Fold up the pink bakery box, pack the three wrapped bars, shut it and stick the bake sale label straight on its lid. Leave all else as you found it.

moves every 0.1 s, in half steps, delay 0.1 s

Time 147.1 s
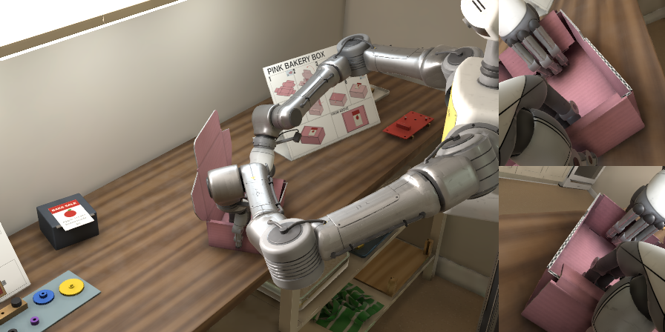C530 R514759635499600497476497403051t513517634i525585635m507585635r489585631e583680712 L498756586497599487476487404004t517461633i525441634m507440633r489440630e524689489

R499494496509498498500t499496500i500511500m499511500r500510500 Lt496475489
R499494493t498490500i500516500m500513500r500510500 Lt496474489
R498494491t498489500i500513499m500508500 Lt496472488i498513495m499505499
R496492493t498490500i500504500 Lt496472488
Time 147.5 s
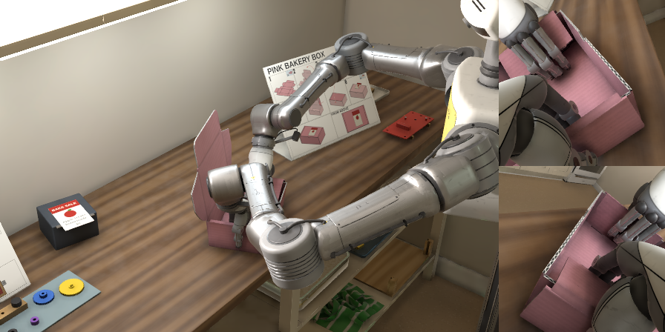C530 R513759635500600501477501403067t512513634i525596635m506596635r489596631e581679711 L498756586497599487476487404004t517461633i525440634m507440633r489440630e524689489

R495492494t499492500i500498500 Lt496472488
R496494496 Lt496472487m500505498
R497494494 Lt496472487i498512495
R497492494 Lt496472487
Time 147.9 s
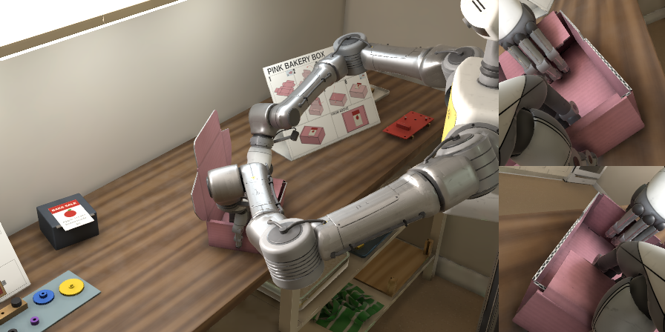C530 R512758634500600501477501403082t511501634i525600635m506599635r489599631e580679710 L498756586497599487476487404004t517461633i525441634m506440634r489440630e524689489

R497494494 Lt495472487
R497496494t500501500 Lt495472487r500503499
R499486496 Lt495472487
R500468497t500502500 Lt495472487
